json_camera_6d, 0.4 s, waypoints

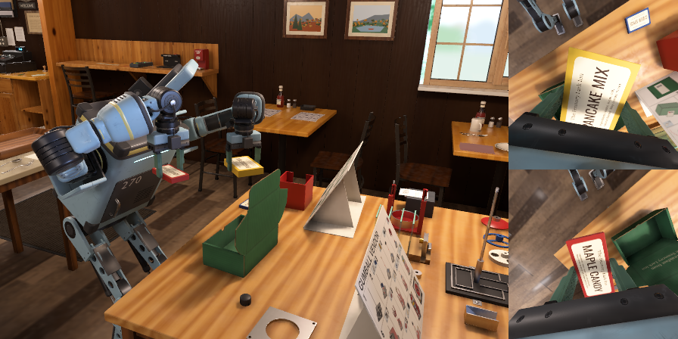R -248 4 1202, -2 94 34, 76 -21 62, 57. L -38 -14 1461, -2 94 34, 91 -13 39, 94. Base. Camera 759, 1 -94 -34
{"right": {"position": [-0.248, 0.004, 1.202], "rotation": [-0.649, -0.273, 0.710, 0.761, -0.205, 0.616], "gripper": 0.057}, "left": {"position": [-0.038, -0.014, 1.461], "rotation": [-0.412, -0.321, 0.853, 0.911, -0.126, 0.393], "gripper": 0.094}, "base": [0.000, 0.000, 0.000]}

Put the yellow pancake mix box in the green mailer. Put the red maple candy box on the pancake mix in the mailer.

{"right": {"position": [-0.248, 0.004, 1.202], "rotation": [-0.649, -0.273, 0.710, 0.761, -0.206, 0.616], "gripper": 0.044}, "left": {"position": [-0.037, 0.071, 1.407], "rotation": [0.088, -0.332, 0.939, 0.996, 0.041, -0.079], "gripper": 0.081}, "base": [0.000, 0.000, 0.000]}
